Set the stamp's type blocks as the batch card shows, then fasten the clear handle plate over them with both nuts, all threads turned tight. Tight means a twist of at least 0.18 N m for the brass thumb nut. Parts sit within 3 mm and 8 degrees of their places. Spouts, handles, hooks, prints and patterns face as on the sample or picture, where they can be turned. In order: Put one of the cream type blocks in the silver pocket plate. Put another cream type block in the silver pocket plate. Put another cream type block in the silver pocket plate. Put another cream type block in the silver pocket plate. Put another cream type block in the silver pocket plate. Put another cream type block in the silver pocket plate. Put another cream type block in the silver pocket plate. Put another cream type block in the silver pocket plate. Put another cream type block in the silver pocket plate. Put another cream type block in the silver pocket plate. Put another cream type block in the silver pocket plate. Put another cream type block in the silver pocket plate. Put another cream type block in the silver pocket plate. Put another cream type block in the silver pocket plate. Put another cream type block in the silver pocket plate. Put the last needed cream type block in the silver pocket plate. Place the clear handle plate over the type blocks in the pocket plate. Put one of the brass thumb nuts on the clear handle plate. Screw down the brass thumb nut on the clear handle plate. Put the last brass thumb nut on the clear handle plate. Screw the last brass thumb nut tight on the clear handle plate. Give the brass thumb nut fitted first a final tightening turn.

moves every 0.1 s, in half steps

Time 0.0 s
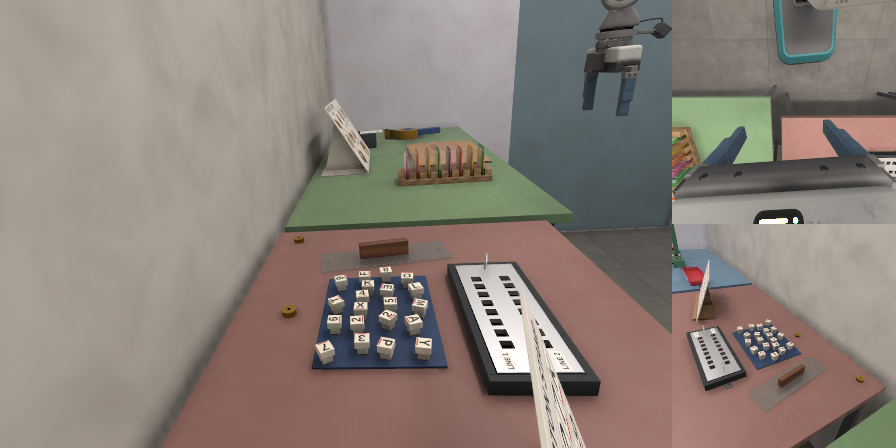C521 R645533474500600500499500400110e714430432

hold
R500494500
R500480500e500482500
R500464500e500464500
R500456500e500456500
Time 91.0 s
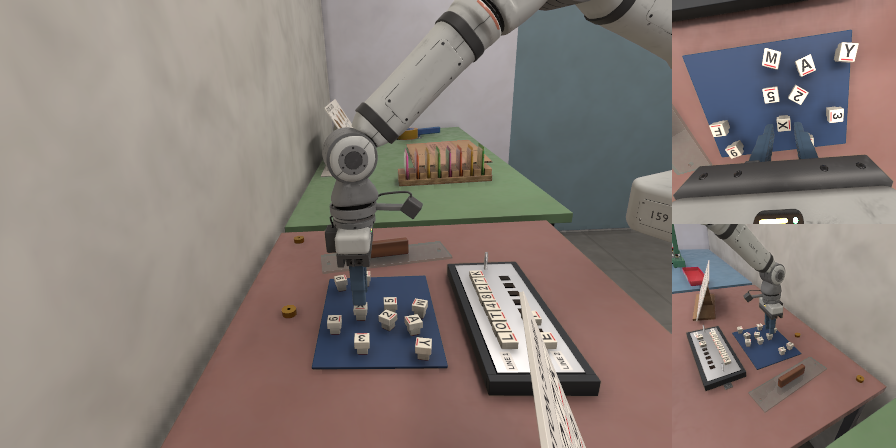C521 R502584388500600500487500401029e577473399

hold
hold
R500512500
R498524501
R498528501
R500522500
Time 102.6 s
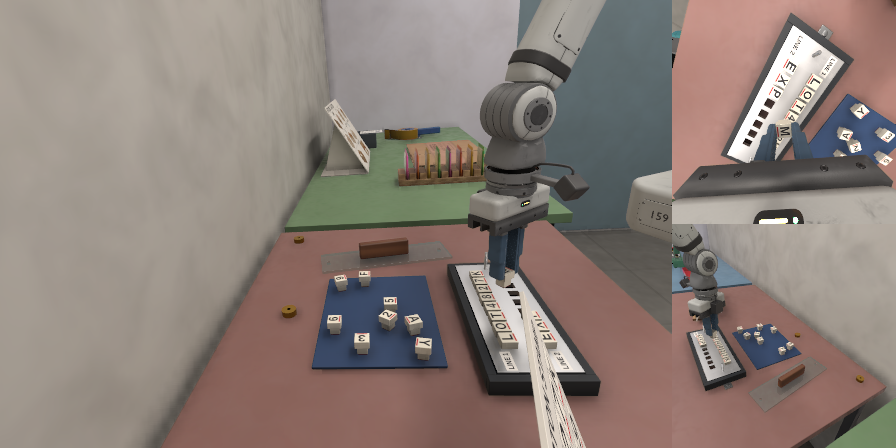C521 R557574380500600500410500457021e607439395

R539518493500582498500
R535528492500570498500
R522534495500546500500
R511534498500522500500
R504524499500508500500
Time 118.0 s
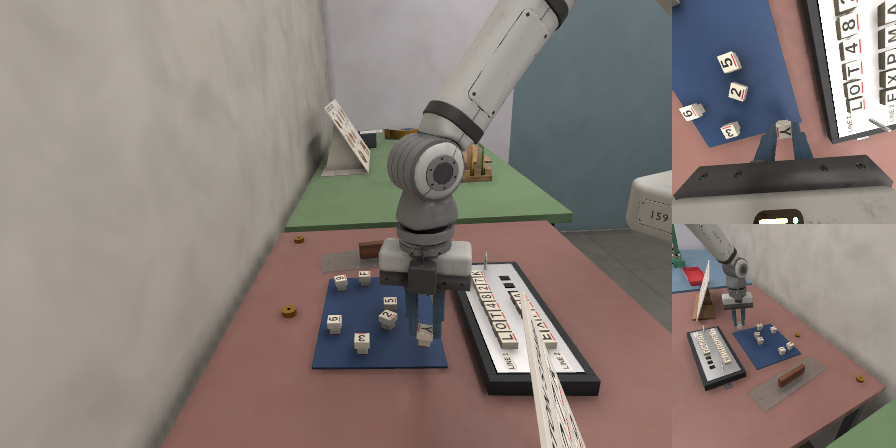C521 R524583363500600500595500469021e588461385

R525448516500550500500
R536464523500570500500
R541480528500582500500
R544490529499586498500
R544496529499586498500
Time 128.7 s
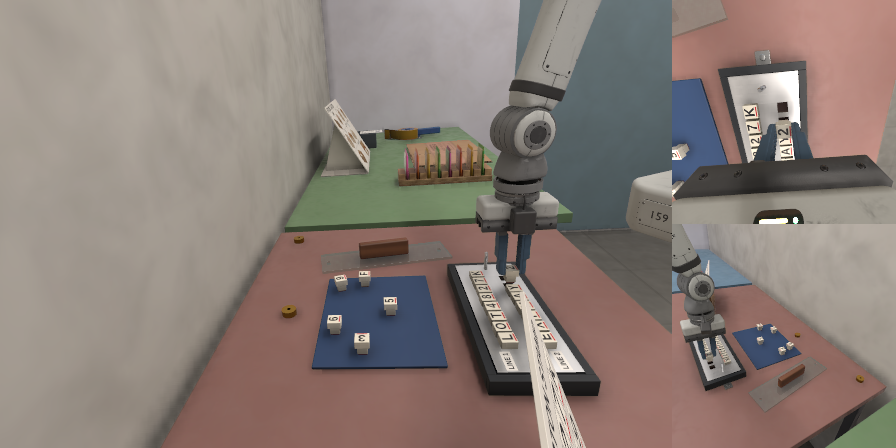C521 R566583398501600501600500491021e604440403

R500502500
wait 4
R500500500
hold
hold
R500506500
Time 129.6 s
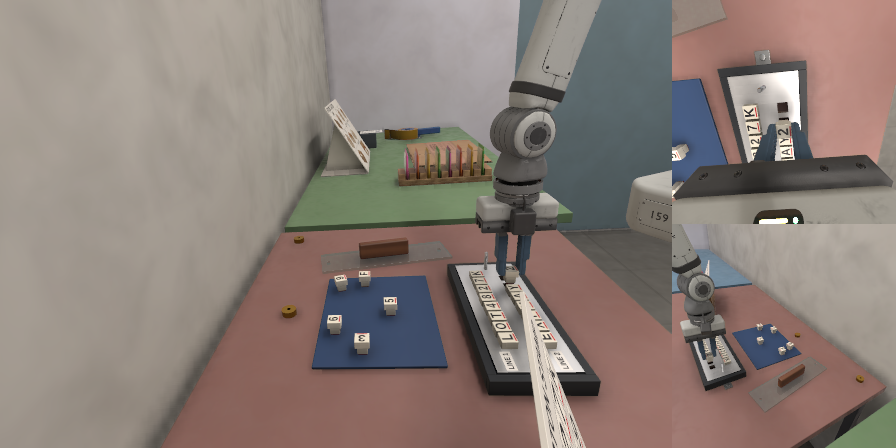C521 R566584398500600501600500491021e603440403

R500512500
R500516500
R500516500
R500516500
R500516500
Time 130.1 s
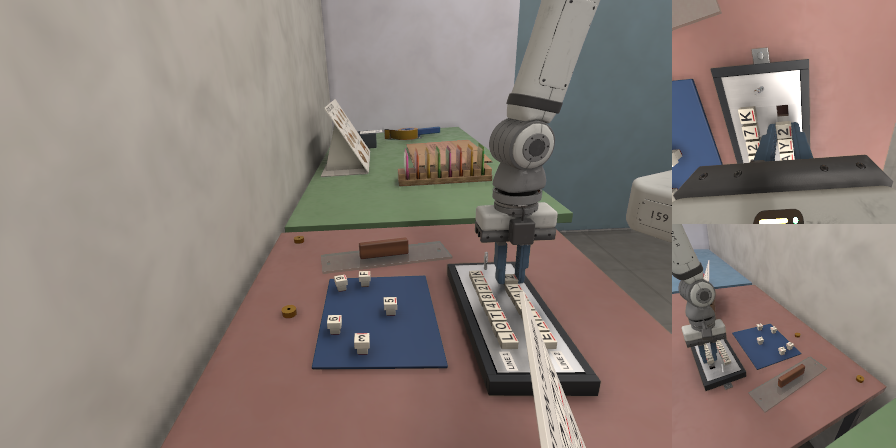C521 R566588398500600501600500491021e600443402

hold
hold
hold
R500500500500502500510
R500500500500500500508
hold
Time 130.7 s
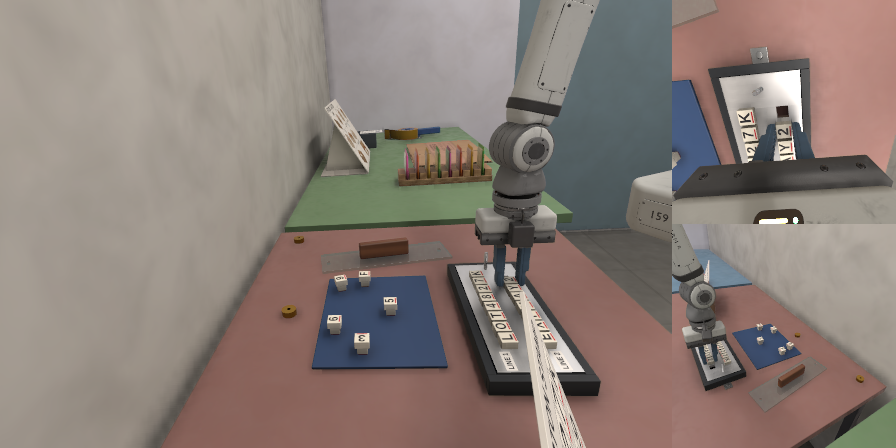C521 R566589398500600500600500490027e599444402

hold
R502498500
R502496500
R500486500
R498472500
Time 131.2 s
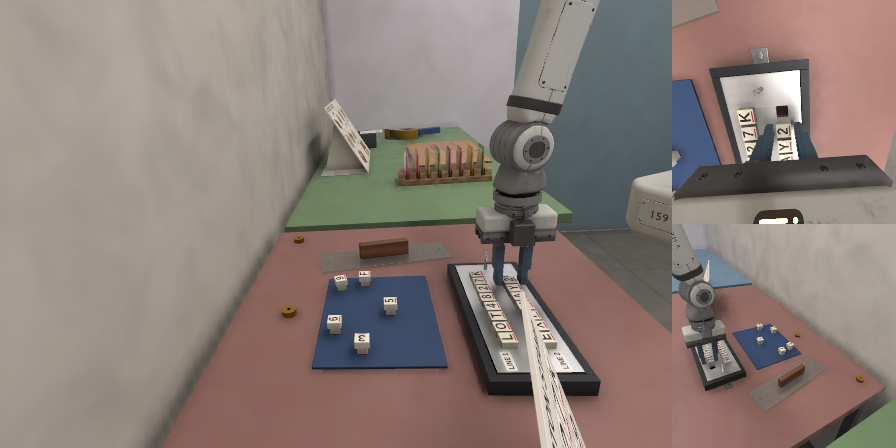C521 R566588398500600501600500491029e600443402

R481462504
R455458510500496500500
R424466515498492500500
R402482522500488500500
R387494524500488500500
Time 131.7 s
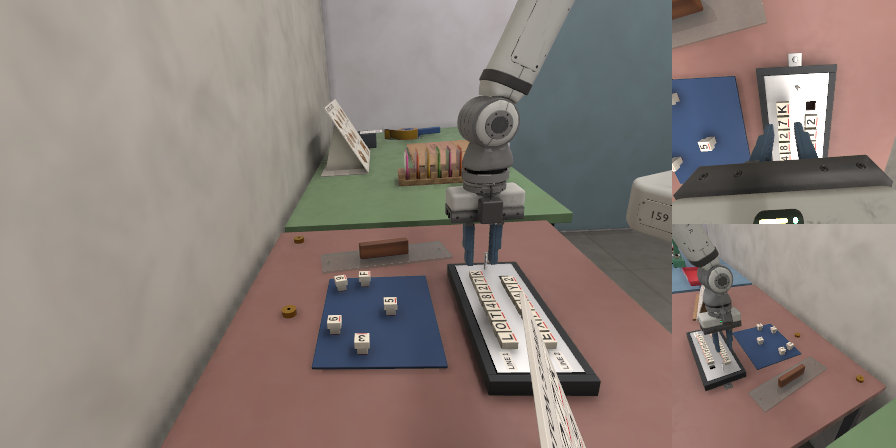C521 R551579401500600500600500496029e601442405

R379498526500486500500
R377500526500486502500
R379500526500486502500
R379500526500486502500
R379502526500486500500
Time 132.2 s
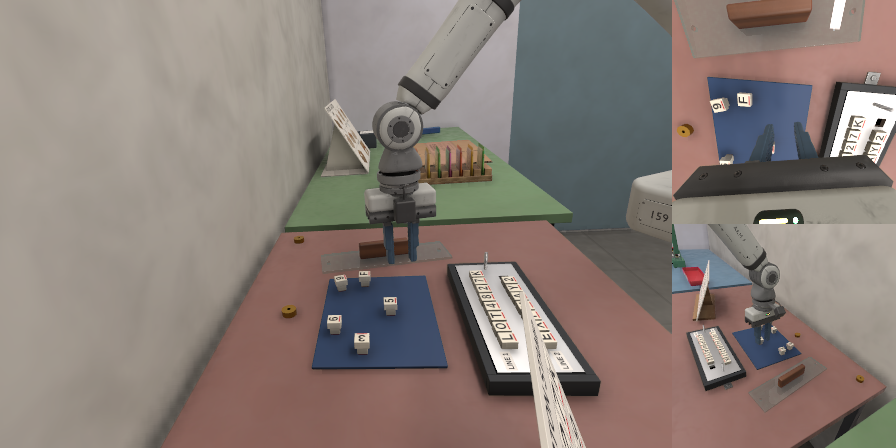C521 R519578407500600500600500509029e586457410

R387506524502488500500
R400510521501490502500
R422516516500492502500
R450524511500494502500
R476524505
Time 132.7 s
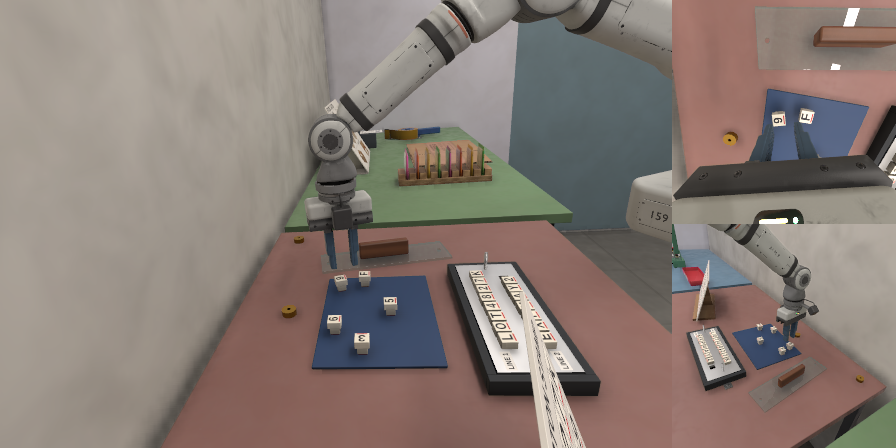C521 R495582413501600500598499518029e574476412

R492514500
R498506500
R500502500
hold
hold
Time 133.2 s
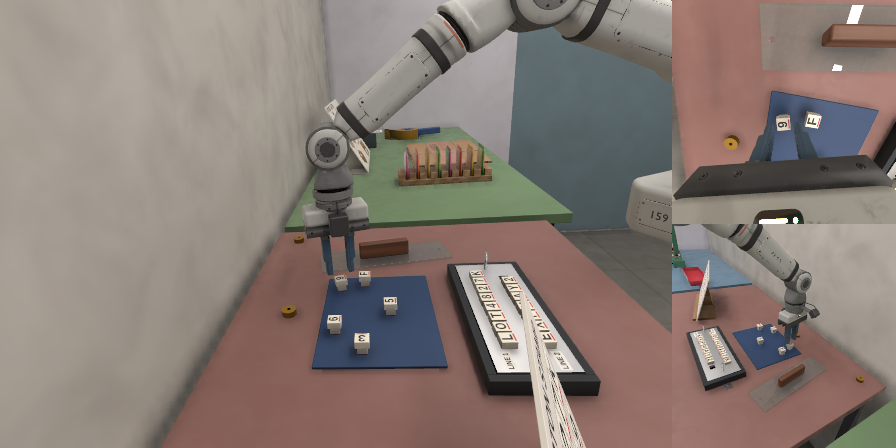C521 R494584413500600500598500518029e574478412

hold
hold
R500512500
R500522500
R500526500
R500522500
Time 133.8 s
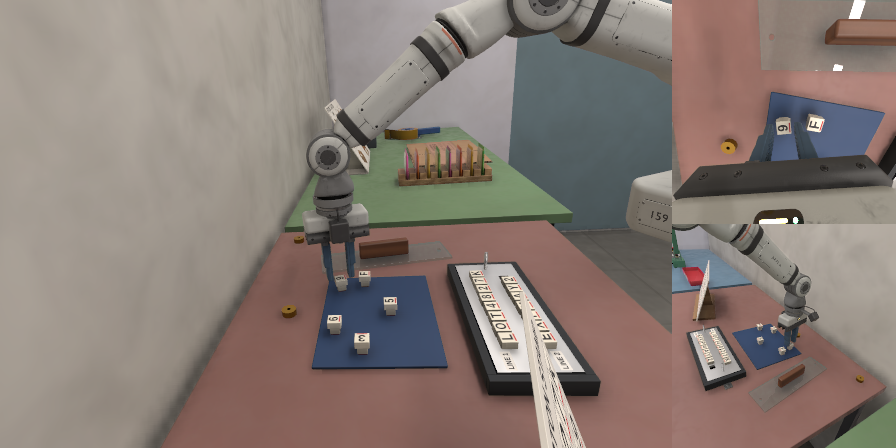C521 R494588413500600500598500518029e573481412

hold
R500504500
hold
R500500500500500500472
hold
hold
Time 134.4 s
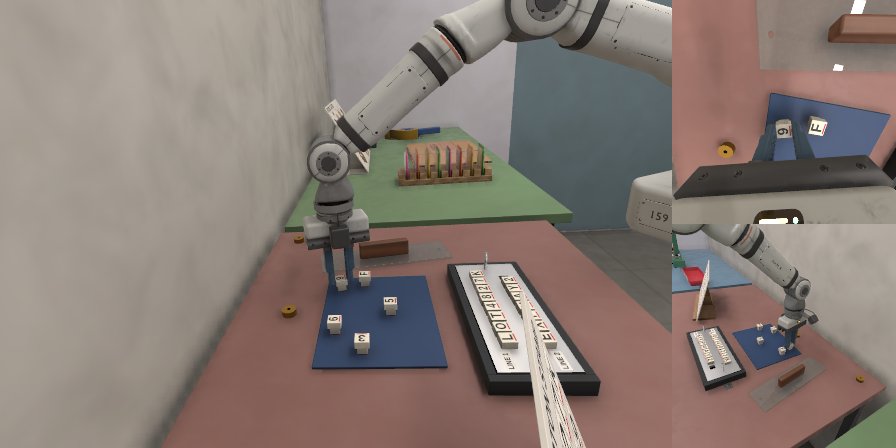C521 R494590412500600500598500518021e572482412

hold
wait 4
R500496500
R500490500
R500478500
R502464500
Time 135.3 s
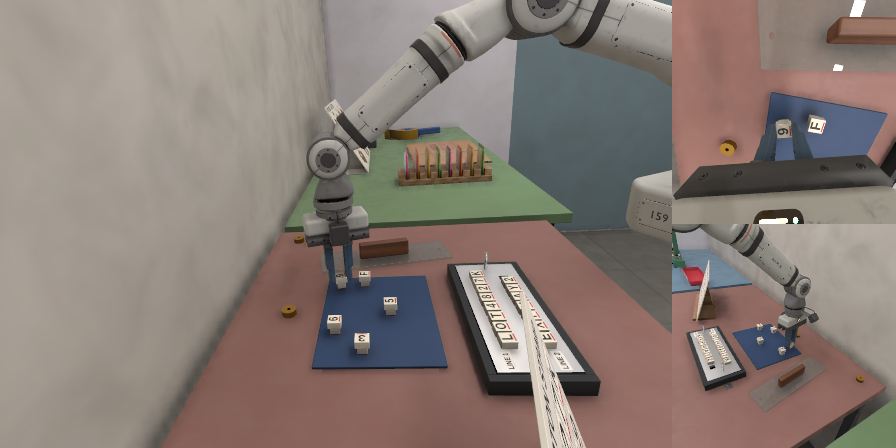C521 R494588412500600500598500518020e573481412

R513446499500502500500
R525436498500504500500
R557444493500506500500
R587464490500508500500
R608482487500512498500
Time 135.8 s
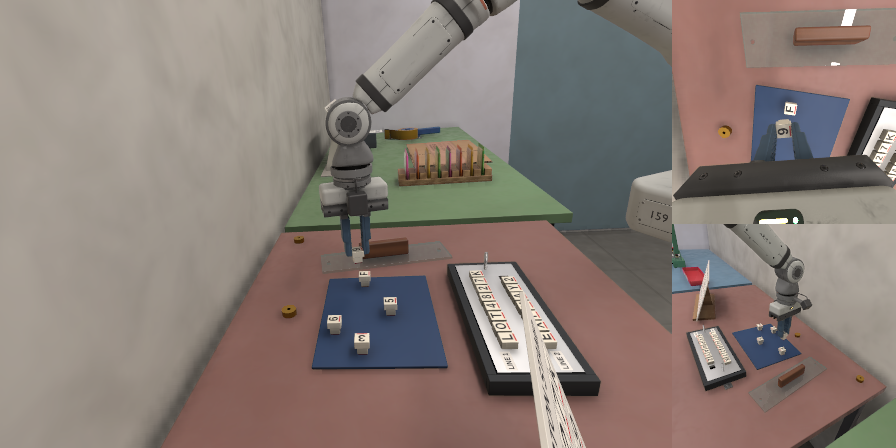C521 R505575411499600500599501514020e582463412

R617492485500514498500
R621498484500512498500
R623500484498512500500
R623500484498514500500
R623500486500514498500
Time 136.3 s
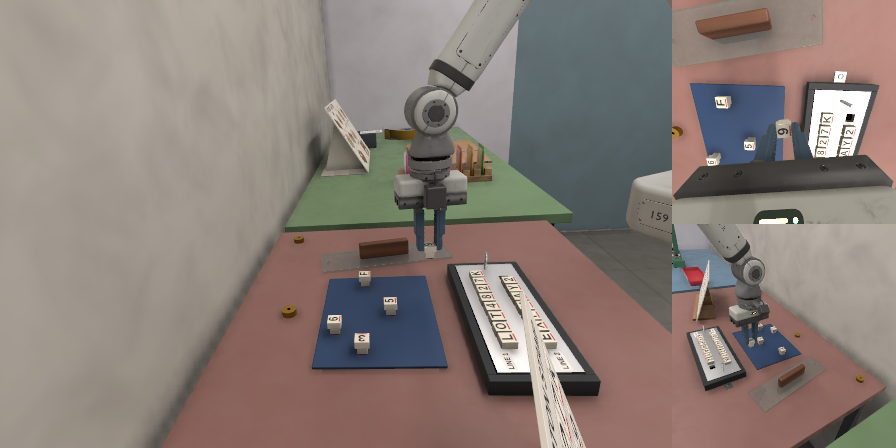C521 R538574407499600500600501501020e598445410

R619500485500512498500
R612504486500512498500
R593518487500510498500
R572534491500508498500
R540542495
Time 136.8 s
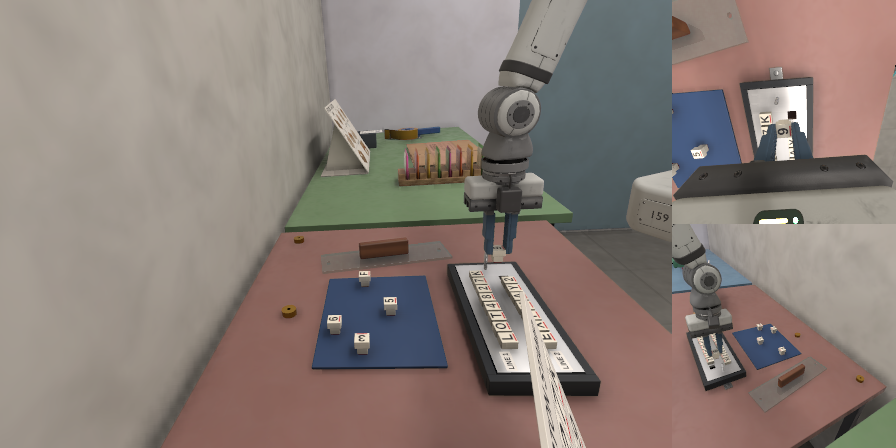C521 R563577404500600500600500492020e607437407

R517538498
R504524499
R500512500
hold
hold
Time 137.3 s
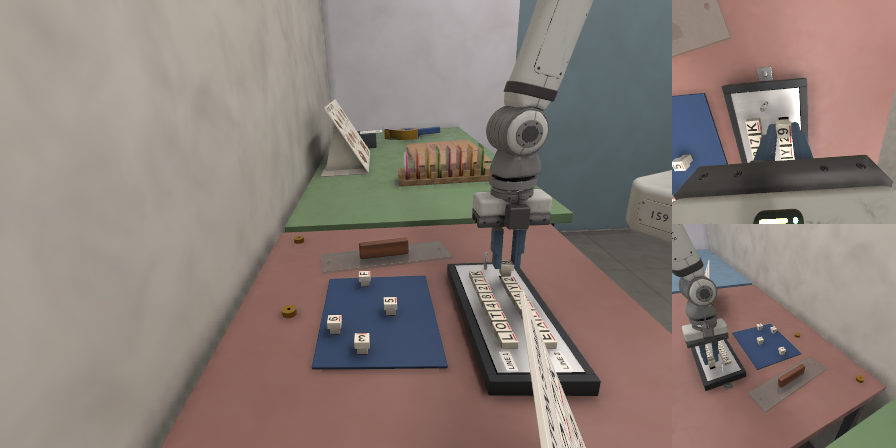C521 R567584404500600500600500491020e603440407

hold
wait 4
R500504500
R502510500
R502514500
R500516500
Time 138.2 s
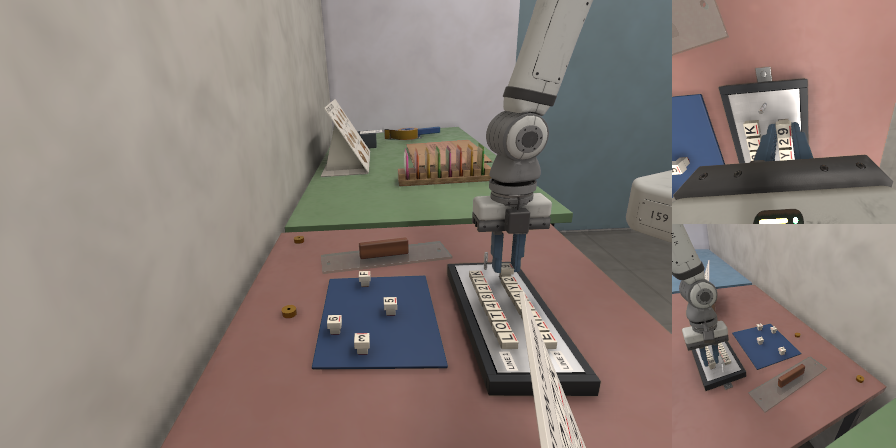C521 R567586404500600500600500491020e602441407

R500516500
R500516500
hold
hold
hold
hold
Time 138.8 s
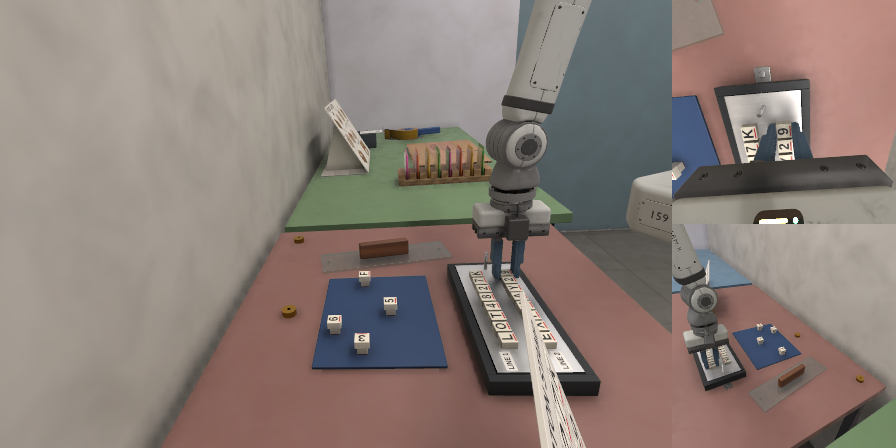C521 R567589404500600500600500491020e599443406

R500500500500500500510
R500500500500500500508
hold
hold
R500498500
R500496500
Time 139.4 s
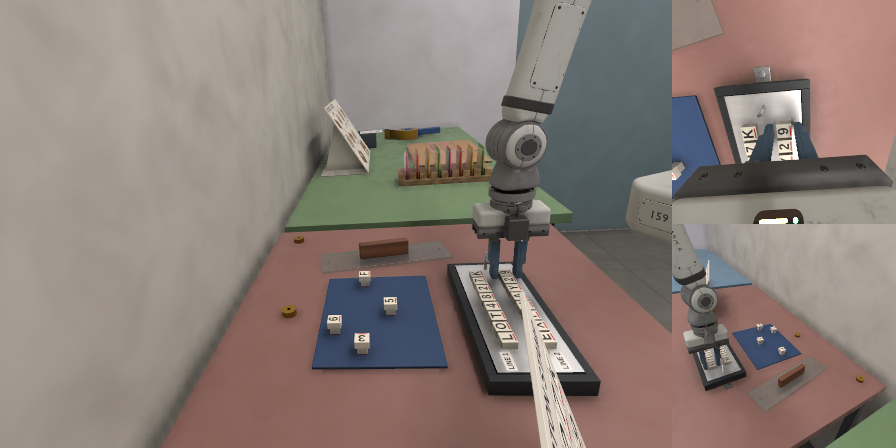C521 R567589404500600500600500491028e599443406

R500486500
R500474500
R499456504500504500500
R494440507500506500500
R484440517500516500508
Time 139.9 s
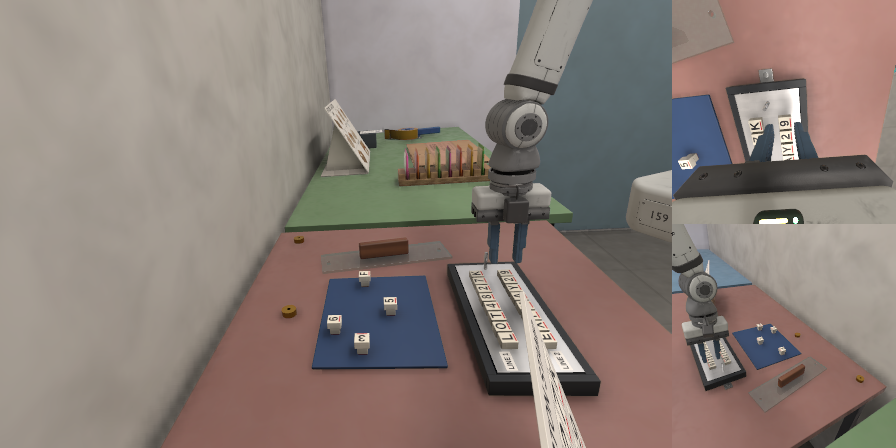C521 R566579404500600500599500489028e607438407

R468454531500530500500
R450472548500546500500
R436488561500558500500
R428498569500566500500
R420502577500574500500
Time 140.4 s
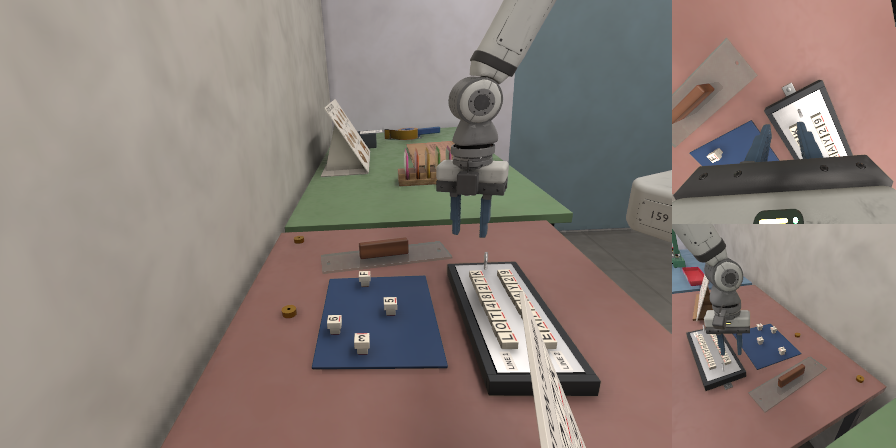C521 R552573417500600500585500447036e606438415

R416502583500578500500
R416500583500578502500
R420500577501574502500
R426500571502568500500
R439510559500558500500
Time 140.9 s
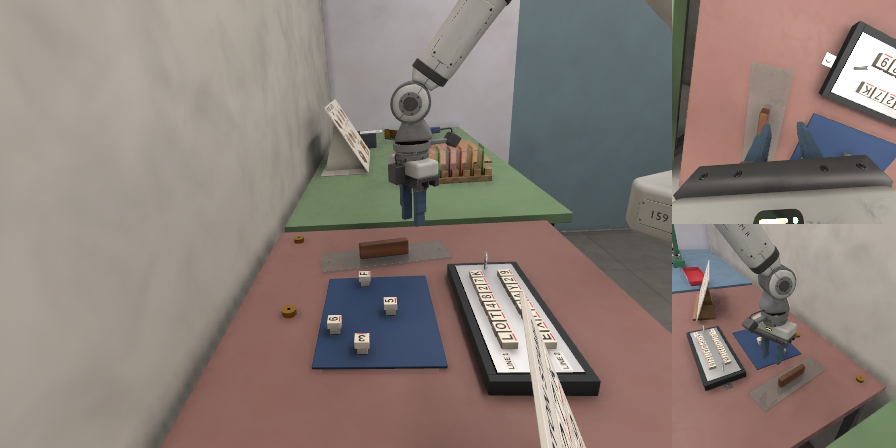C521 R532573437500600500536500407036e595449426

R454526547500544500500
R471534528501528502500
R487536513501512502500
R497528503500504500500
R500516500
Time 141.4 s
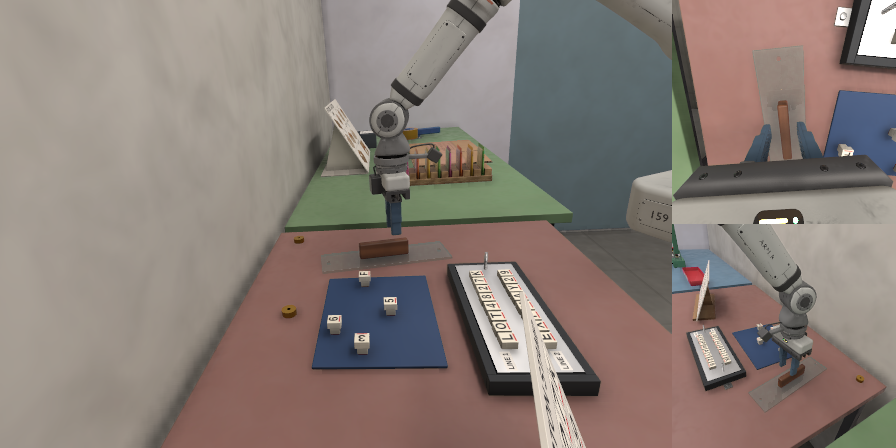C521 R524581445500600500508500400036e588458430

R500506500
hold
R500500500
hold
hold
hold
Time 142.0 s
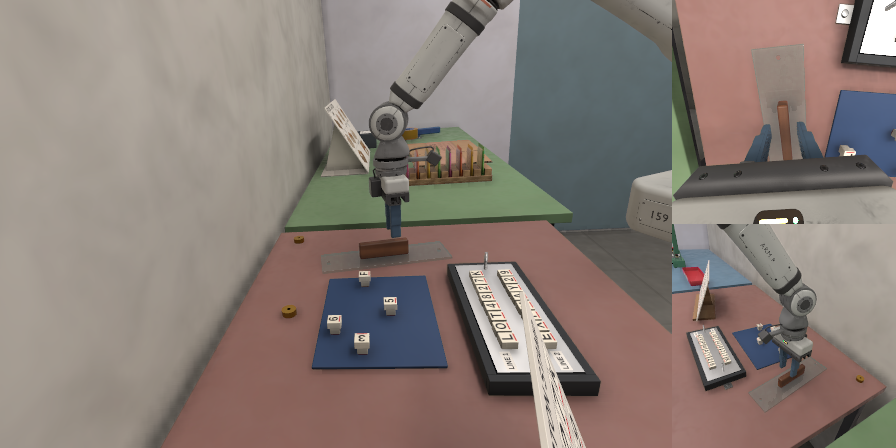C521 R523581445500600500508500400036e588458430

R498510500
R496522499500498500500
R498532500
R500536500
R500532500
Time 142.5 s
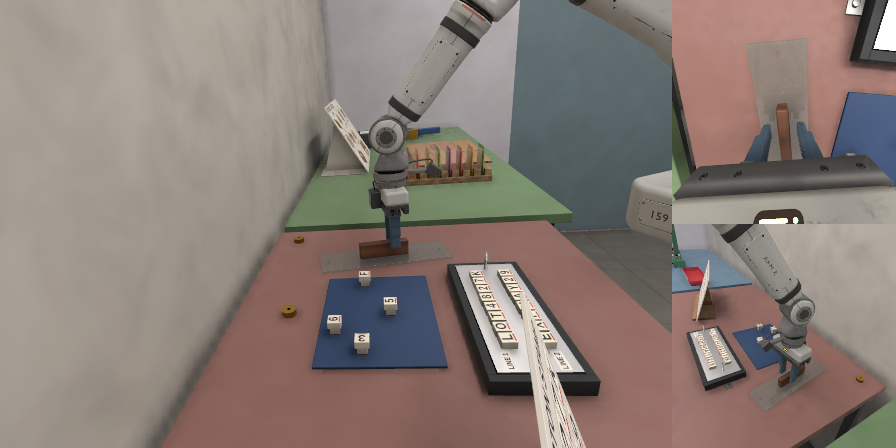C521 R523589445501600500509500400036e585462431

R500526500
R500514500
hold
hold
R500500500500500500464
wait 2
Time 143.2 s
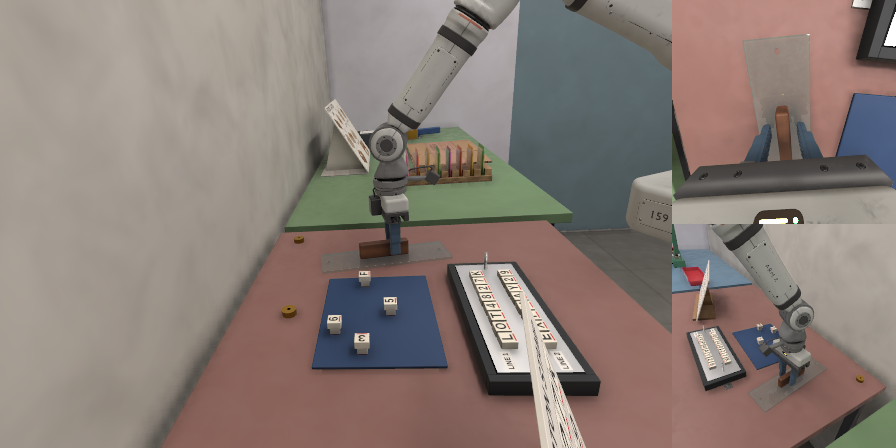C521 R523591445501600500509500400032e583465431

hold
R502498500
hold
hold
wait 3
R500496500
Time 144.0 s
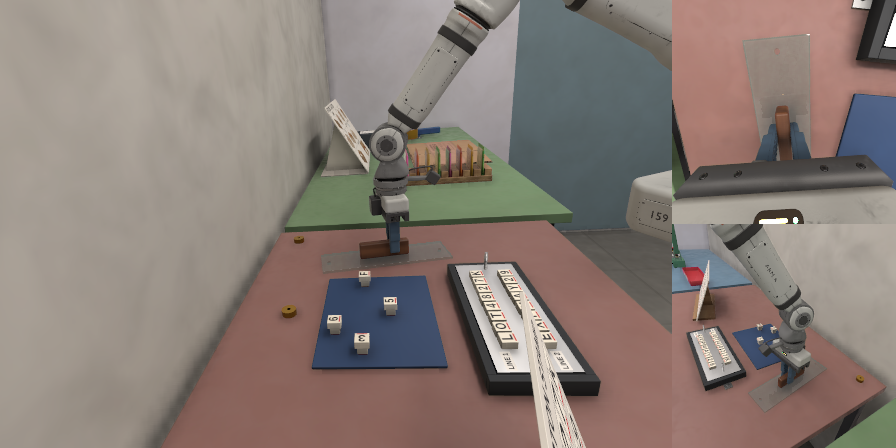C521 R523591445501600500509500400017e583464431

hold
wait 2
R500496500
R500490500
R500476500
R500462500
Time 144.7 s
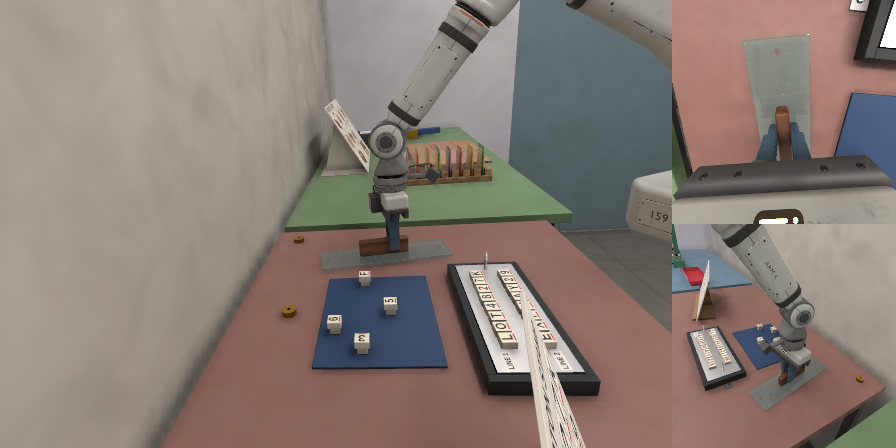C521 R523589445501600500509500400017e584463431

R500440500
R503426497500498502500
R513422479500486502500
R527428457500472500500
R541450434500454500500
